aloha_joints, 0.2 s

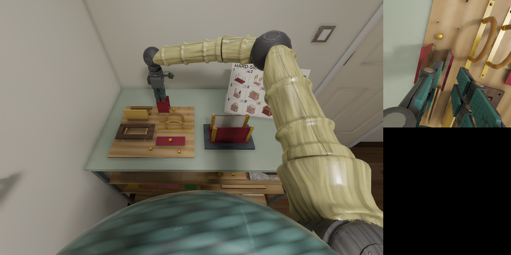R joints 98 17 71 80 102 76 -20, 838 38 149, -1 0 -100, -98 18 1, 26. Torso joints 708. Base. Head -10 51. Camera 126 -13 731, 62 -11 -78, -17 -99 0
[1.717, 0.303, 1.233, 1.391, 1.773, 1.318, -0.353, 0.23, 0.708, 0.000, 0.000, 0.000, -0.173, 0.889]

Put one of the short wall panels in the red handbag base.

[1.715, 0.304, 1.232, 1.392, 1.770, 1.314, -0.352, 0.23, 0.708, 0.000, 0.000, 0.000, -0.173, 0.889]
